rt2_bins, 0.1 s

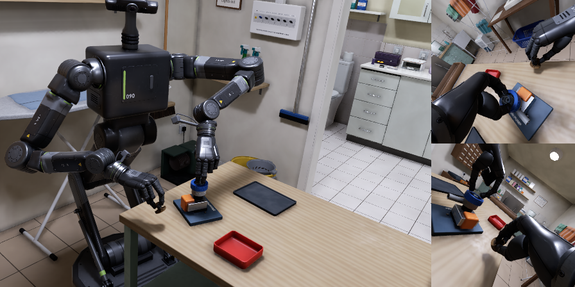R 458 -166 879, 46 27 -85, 74 42 53, 6, tips 15 35 124, 24 55 126, 7 57 126, -10 43 56, -22 42 51. L 470 -7 932, 0 0 -100, -82 57 0, 20, tips 16 -29 124, 24 -64 125, 7 -64 125, -10 -43 56, -22 -42 51. Base. Camera 1329 -766 1541, -67 63 -39, 66 75 9

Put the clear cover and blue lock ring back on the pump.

0 128 128 128 128 128 128 255 128 128 128 128 128 128 128 128 128 128 128 128 128 128 128 128 128 128 128 128 151 196 128 128 128 128 127 128 128 127 128 128 128 128 128 128 128 128 128 128
